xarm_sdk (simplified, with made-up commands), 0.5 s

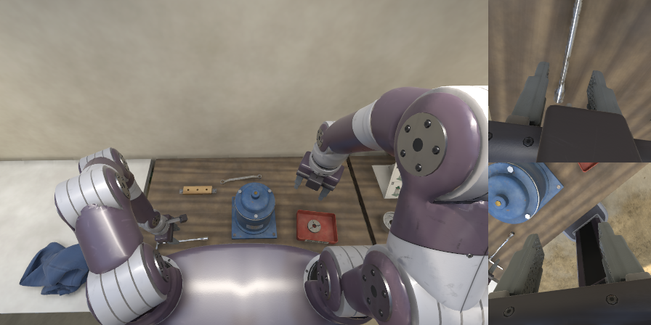R 304 -187 473, 0 0 -100, -50 -86 0, 60. L 291 277 87, 2 -17 -99, 100 8 1, 44. Base. Camera 12 0 1056, 55 -1 -84, -1 -100 0
right.set_servo_cartesian([304.2, -186.7, 472.9, -179.8, -0.2, -30.3])
right.set_gripper_position(538)
left.set_servo_cartesian([291.1, 276.9, 86.5, 179.7, 9.7, 94.5])
left.set_gripper_position(396)
base.move(0.0, 0.0, 0.0)

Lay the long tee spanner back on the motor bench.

right.set_servo_cartesian([303.9, -186.8, 473.2, -179.7, -0.2, -30.3])
left.set_servo_cartesian([288.6, 292.3, 179.5, 180.0, 9.8, 94.5])
base.move(0.0, -0.2, 0.0)
